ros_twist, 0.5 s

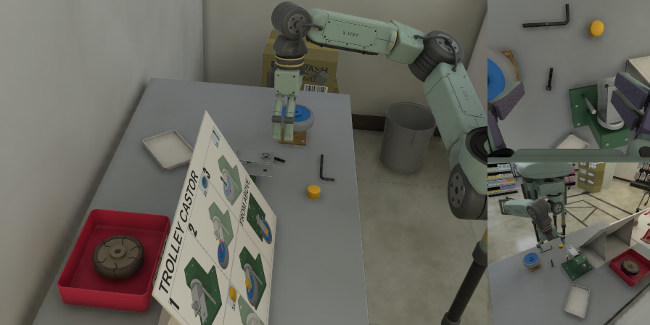R 622 -190 940, -6 18 -98, 7 98 18, 117. Base. Camera 582 824 1653, 10 -77 -63, -99 -16 3

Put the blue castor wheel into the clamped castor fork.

twist: {linear: {x: -0.024, y: -0.227, z: -0.021}, angular: {x: -0.30, y: -0.07, z: -0.40}}
gripper: {position: 0.117}
cmd_vel: {linear: {x: 0.000, y: 0.000}, angular: {z: 0.000}}
